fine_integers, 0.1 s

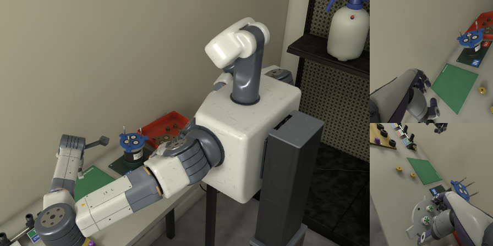R 387 -33 63, 2 1 -100, 87 50 2, 91, tips 15 -7 125, 21 99 125, 4 100 125, -13 93 121, -28 95 107. L 522 259 184, 0 0 -100, -91 41 0, 18, tips 17 -24 106, 18 -70 108, 6 -44 74, -10 -40 66, -21 -39 60. Base. Camera -473 859 1227, 52 -60 -61, -76 -65 -1
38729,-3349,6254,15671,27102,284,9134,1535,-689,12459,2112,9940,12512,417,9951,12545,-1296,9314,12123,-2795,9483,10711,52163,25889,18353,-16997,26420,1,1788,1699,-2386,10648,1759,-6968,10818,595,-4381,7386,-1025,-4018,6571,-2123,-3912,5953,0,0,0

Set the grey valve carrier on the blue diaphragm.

41183,-3251,10662,15620,27125,293,7649,1517,1851,12807,2034,8242,12713,429,9308,12621,-1283,9211,12128,-2792,9470,10717,52159,25876,18293,-16999,26420,2,1795,1694,-2395,10640,1781,-7052,10801,574,-4394,7366,-1032,-4056,6540,-2160,-3948,5944,-2,4,0
